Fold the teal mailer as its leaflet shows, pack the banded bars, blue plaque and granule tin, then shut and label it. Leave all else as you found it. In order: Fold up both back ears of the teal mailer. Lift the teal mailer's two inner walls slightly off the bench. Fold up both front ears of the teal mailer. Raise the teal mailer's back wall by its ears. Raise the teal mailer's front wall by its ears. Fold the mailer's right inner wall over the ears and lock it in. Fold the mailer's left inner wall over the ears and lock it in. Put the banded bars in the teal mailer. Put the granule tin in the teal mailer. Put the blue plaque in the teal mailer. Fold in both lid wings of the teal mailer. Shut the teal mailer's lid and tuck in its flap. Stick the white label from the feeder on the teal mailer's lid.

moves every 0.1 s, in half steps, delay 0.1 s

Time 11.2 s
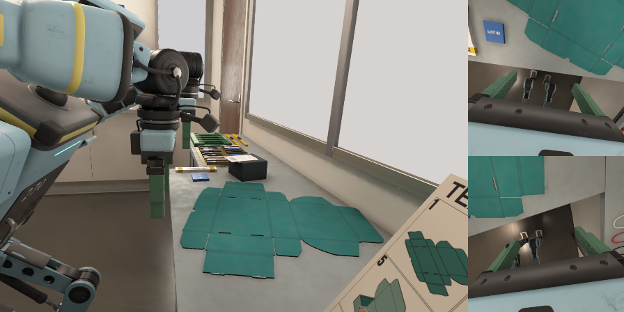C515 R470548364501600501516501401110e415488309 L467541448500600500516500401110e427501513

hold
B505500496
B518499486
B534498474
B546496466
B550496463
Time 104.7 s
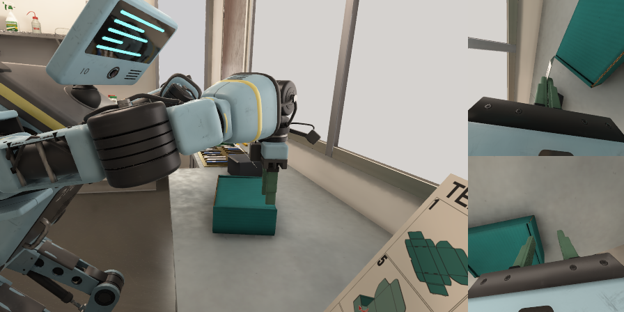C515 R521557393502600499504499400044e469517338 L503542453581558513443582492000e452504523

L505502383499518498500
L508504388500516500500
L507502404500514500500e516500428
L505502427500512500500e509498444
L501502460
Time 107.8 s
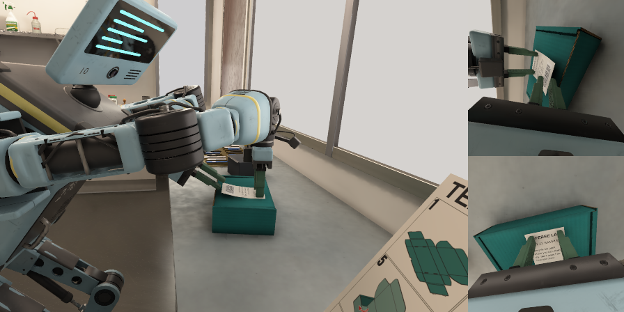C515 R519566424502600501500501400045e475520361 L492562425585553500447585500012e461513501

R473478501 L488494597499500508500
R450490502 L492494599500500510528
R462514497 L500490592501500517500
R487530497 L507484585500500526500
R500510500e500498500 L510478579500500531500e448490591
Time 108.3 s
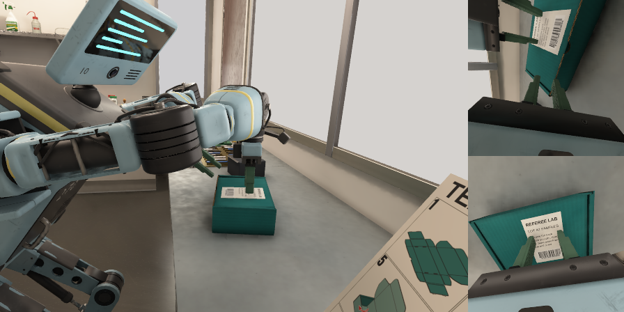C515 R512566424502600500500500400044e474520357 L490559450578563500437578500039e452511529

R496480501e496484501 L509476572501500533500
R473476501e494484489 L510474566500500531500
R453490499e495490481 L509476562500500531500
R465516498e499506483 L507478553500500528500
R486534498e502518490 L507484543499500521500
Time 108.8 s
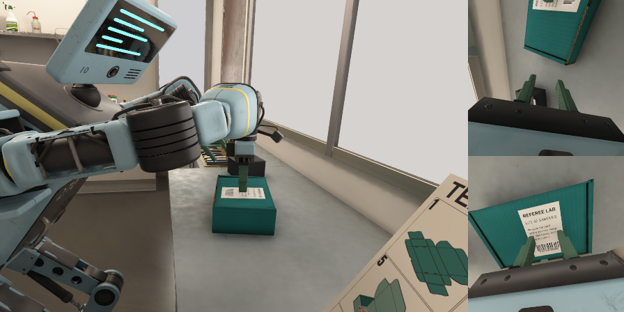C515 R506564424502600500501500400044e473518354 L493553469556583500417556500040e440510544

R500510500e500500500 L504490525500500510500
R496478501e498488504 L502498509501500504500
R473476501e495484494
R452490501
R463514499
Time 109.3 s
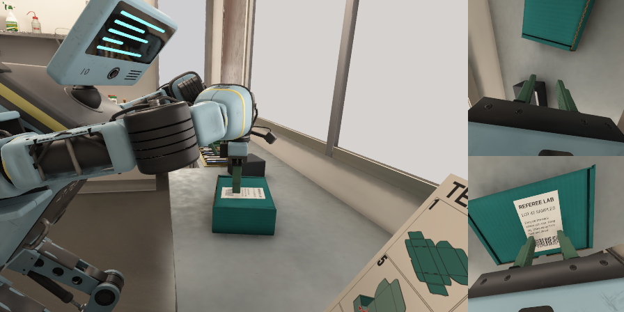C515 R501563424502600500500500400044e473516352 L493551473550587500413550500040e439510546

R486534498
R499530498
R500508500
R500486500
R502462496498500501526
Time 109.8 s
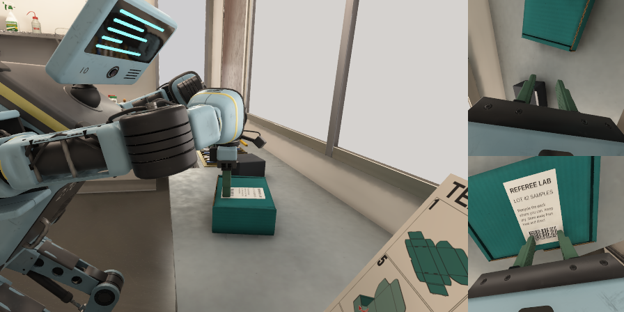C515 R498567424502600500500500400044e473518351 L493551473550587500413550500040e439510546

R503440475
R504438448
R505452424e478480441
R507470410e473488429
R507478404e472498427
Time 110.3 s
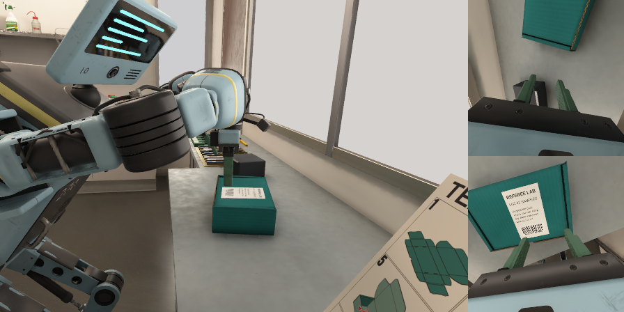C515 R499554412502600500500500400070e468513339 L493551473550587500413550500040e439510546

R506478405e470500431
R504478407
R507480410
R507484423
R505486439
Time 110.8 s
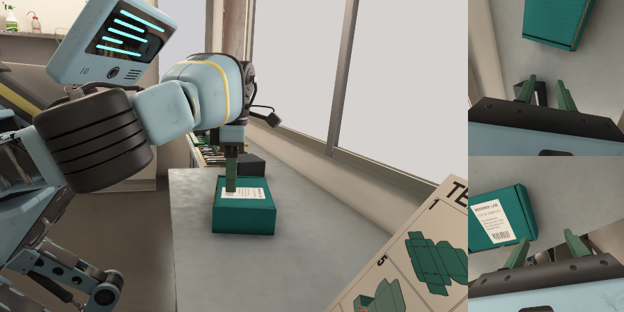C515 R501548387502600500501500400070e460514322 L493551473550587500413550500040e439510546

R501492466 L500500500
hold
R500500500
hold
hold
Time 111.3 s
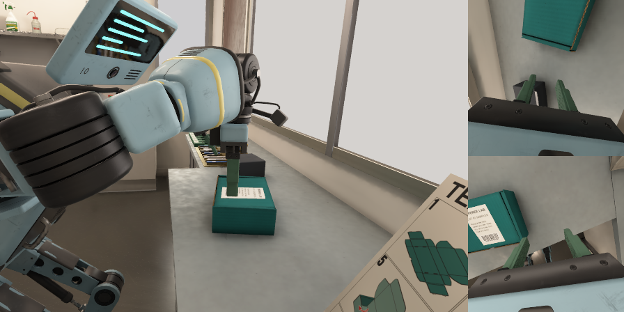C515 R501547380502600500501500400070e458515320 L493551473550587500413550500040e439510546

hold
hold
hold
hold
hold
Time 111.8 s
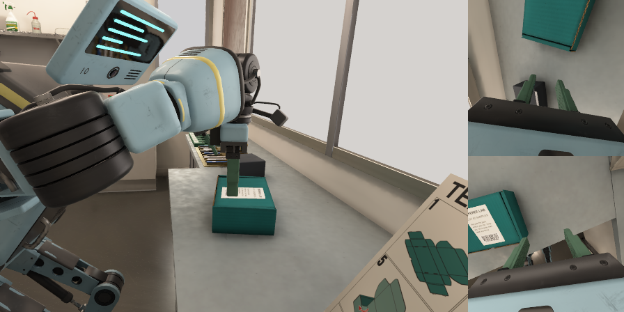C515 R501547380502600500500500400070e458515320 L493551473550587500413550500040e439510546

hold
hold
hold
hold
hold
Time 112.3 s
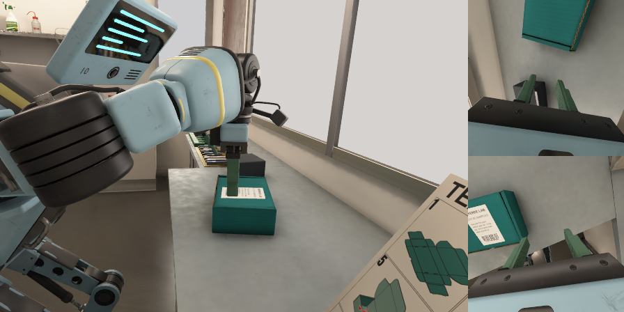C515 R501547380502600500500500400070e458515320 L493551473550587500413550500040e439510546

done
